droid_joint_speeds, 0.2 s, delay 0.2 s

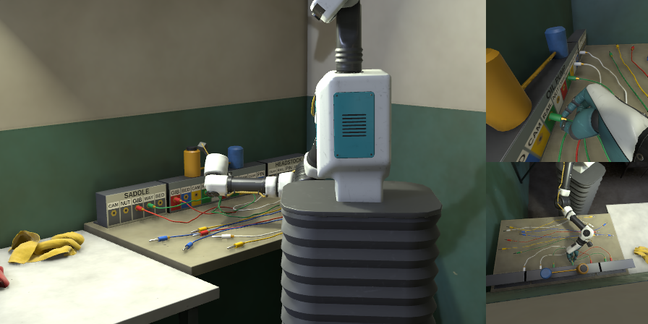R joints 11 33 79 -22 -84 144, 424 -620 871, 52 -46 -72, -67 -75 0, 0, tips 13 37 124, 16 55 125, 6 45 65, -10 42 57, -22 42 53. Torso joints 359. Base. Camera 91 1647 1442, 10 -98 -20, -100 -10 -1

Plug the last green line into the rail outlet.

[-0.01, 0.00, 0.02, 0.00, -0.01, 0.00, 1.00, 0.000, -0.037, 0.008, -0.004, 0.036, 0.005, 0.000, -0.002, 0.020, 0.000, -0.003, 0.012, -0.001, -0.002, 0.008, 0.000, 0.001, -0.001, 0.00]
